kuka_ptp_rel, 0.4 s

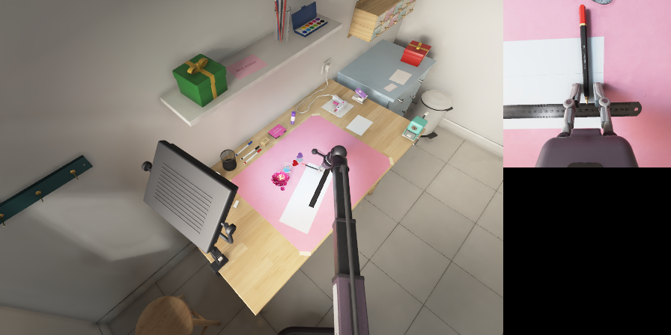R joints 6 199 245 19 -83 -71, 997 -35 14, 15 31 -94, 90 -44 0, 18. Torso joints 448. Camera 148 258 1255, 57 6 -82, 3 -100 -5

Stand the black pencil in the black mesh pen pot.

PTP_REL {A1 0.11, A2 -0.2, A3 -0.2, A4 0.57, A5 0.07, A6 -0.15}
GRIP(9.5)
